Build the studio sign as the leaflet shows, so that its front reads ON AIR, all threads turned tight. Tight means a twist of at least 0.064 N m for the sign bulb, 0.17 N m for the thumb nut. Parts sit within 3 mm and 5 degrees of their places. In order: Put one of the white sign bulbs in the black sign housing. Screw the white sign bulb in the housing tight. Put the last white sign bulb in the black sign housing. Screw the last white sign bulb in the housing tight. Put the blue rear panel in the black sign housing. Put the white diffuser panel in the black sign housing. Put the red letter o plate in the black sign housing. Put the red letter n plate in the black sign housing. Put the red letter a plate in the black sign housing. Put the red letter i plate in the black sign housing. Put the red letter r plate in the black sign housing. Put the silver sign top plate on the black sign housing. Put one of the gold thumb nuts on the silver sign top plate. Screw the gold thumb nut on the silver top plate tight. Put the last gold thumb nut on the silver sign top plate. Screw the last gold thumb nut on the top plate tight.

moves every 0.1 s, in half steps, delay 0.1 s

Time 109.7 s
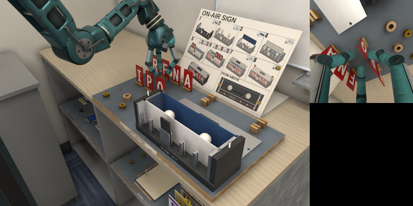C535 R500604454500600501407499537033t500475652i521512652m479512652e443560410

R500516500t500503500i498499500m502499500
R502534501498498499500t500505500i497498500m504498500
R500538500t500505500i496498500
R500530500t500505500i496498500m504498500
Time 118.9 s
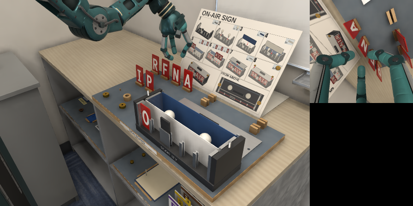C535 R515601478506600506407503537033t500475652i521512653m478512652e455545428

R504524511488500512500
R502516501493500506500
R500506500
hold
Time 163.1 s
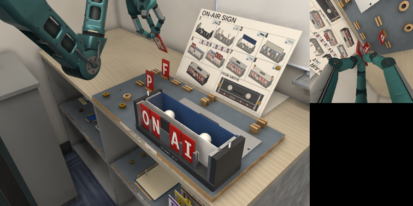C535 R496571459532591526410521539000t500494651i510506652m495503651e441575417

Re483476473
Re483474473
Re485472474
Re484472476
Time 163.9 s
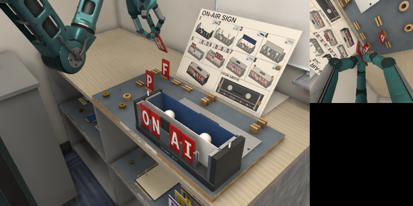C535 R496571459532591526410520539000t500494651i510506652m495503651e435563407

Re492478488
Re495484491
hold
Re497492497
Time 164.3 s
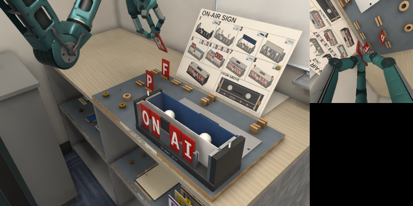C535 R496571459532591526410520539000t500494651i510506652m495503651e434559405

hold
hold
hold
hold
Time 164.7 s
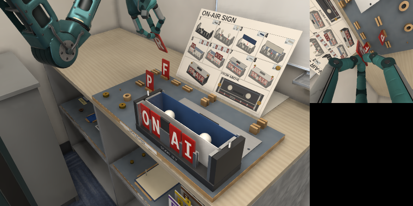C535 R496571459532591526410520539000t500494651i510506652m495503651e433559404

R502498501
R505498502 B497500500
R513498506 B493500500
R516498507 B490500500
R517498505 B489500500
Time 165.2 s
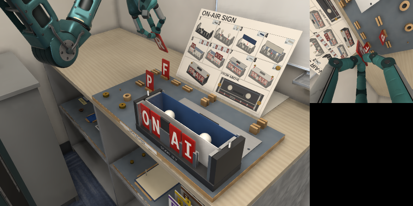C535 R496571459532591526410520539000t500494651i510506652m495503651e432558405

R519498506 B488500500
R521498507 B488500500
R519500506 B490500500
R514500504 B494500500
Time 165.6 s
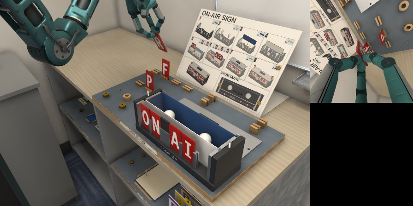C535 R496571459532591526410520539000t500494651i510506652m495503651e430557405

hold
hold
hold
R505498478
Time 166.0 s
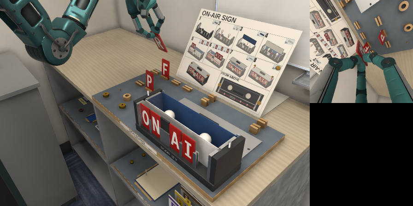C535 R496571459532591526410520539000t500494651i510506652m495503651e430557405

R507494453
R512492427499500502500
R518492410
R522494400497500501500
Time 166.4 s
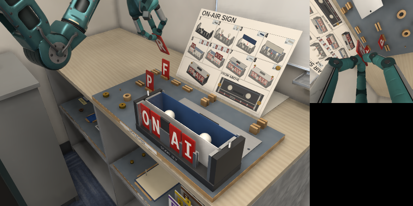C535 R498569447531592525410520539000t500494651i510506652m495503651e429559397

R523496399
R522498396
R520498395499500502500
R520498395
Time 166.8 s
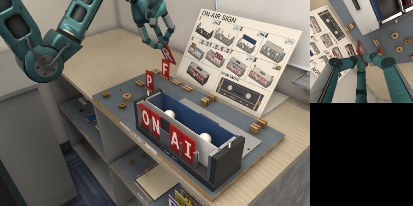C535 R502569428531592525410520539000t500494651i510506652m495503651e427561390

R520500395
R522502396498502499500
R522504396
R523504397496500505500
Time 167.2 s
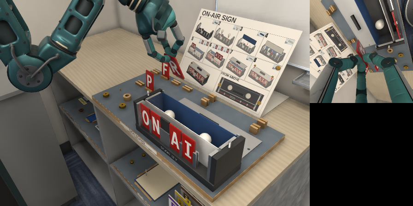C535 R506569405530592525410519539000t500494651i510506652m495503651e425562383

R528504396492500508500
R532504398488500512500
R533508401486500516500
R536516402486500516500
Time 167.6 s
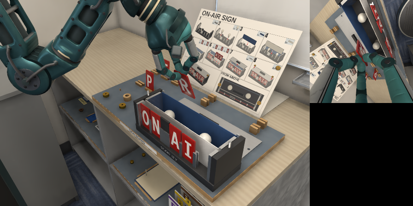C535 R512570380523595519408515538000t500494651i510506652m495503651e434560377

R536526407486502518500
R534546423483502519500
R529562445484500517500
R518566475486500516500
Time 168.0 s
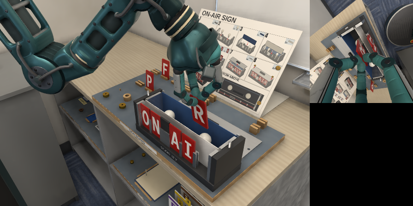C535 R519578361509599509407505537000t500494651i510506652m495503651e443557373

R512560499488500512500
R508550508490500509500
R506540507493500506500
R503522503497500503500
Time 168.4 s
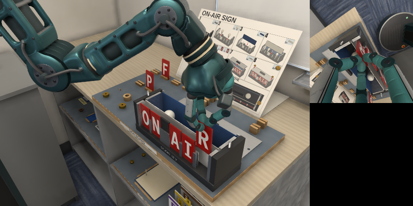C535 R522590359500600501407500536000t500494651i510506652m495503651e444556374

hold
hold
hold
R499500502
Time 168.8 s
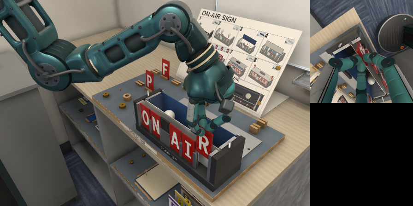C535 R522592359499600500407499536000t500494651i510506652m495503651e444556374

hold
hold
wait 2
R500500500497500501500
R501502498497502503500
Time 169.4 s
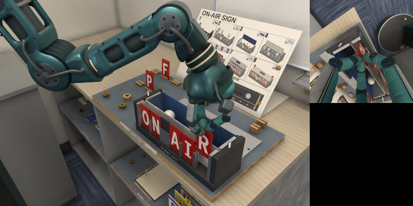C535 R522592359499600500407499537000t500494651i510506652m495503651e444556375

R501506498497502503500
R501508498
R500510500
R500510500
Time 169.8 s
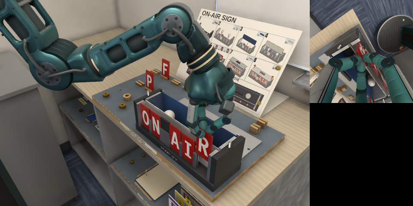C535 R522594359498600498407499537000t500494651i510506652m495503651e445556375

R500506500
hold
hold
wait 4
R501514498
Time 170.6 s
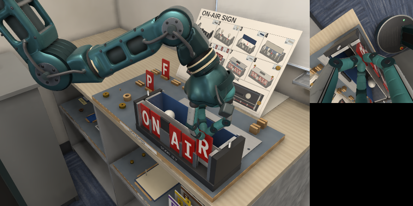C535 R522595359498600498407499537000t500494651i510506652m495503651e444556375

R501528498
R498536499
R500538500
R500532500
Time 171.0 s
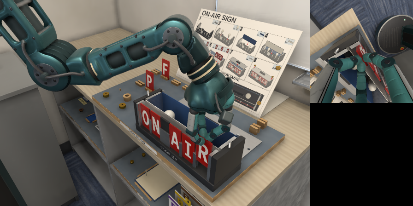C535 R522600359498600498407499537000t500494651i510506652m495503651e443557375

R499524502
hold
R500504500
hold
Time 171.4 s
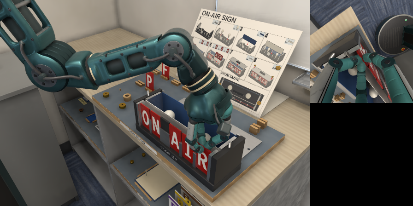C535 R522605359498600498407499537000t500494651i510506652m495503651e442557375

hold
Ri474485480m523487481
Rt500512492i480488486m517490487
Rt500501498i492495495m504498496
Rt500493501i501501500m494503501
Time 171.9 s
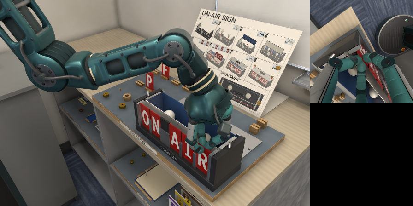C535 R522605359498600498407499537001t500493651i510506653m494503651e442557375

Rt500493502i502501500m493504502
Rt500493502i502501500m493504502
R499498502m493504502
R501488503t500499500m493504501
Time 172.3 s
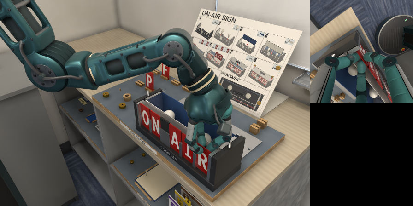C535 R522605359498600498407499537010t500486653i513507653m490506652e442557375

R501480503m494503502
hold
R500494500m501499500
Rm503498499
